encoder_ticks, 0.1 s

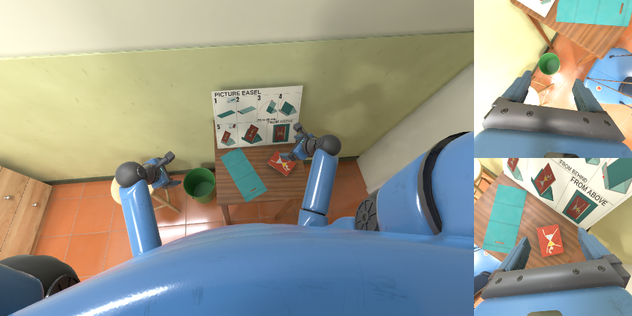R joints 28 -7 112 25 -83 113, 467 -315 954, 50 20 -84, 61 -77 18, 94. L joints 6 -11 122 18 -91 104, 432 182 975, 35 -27 -90, -91 -31 -26, 82. Torso joints 796. Base. Camera 94 -12 1701, 44 -8 -90, -19 -98 0
2363,1969,3322,2327,1104,3329,94,2114,1918,3440,2252,1012,3226,82,796,0,0,2048

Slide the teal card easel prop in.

2328,1902,3386,2288,1095,3096,94,2045,1930,3424,2244,1025,3290,42,796,0,0,2048
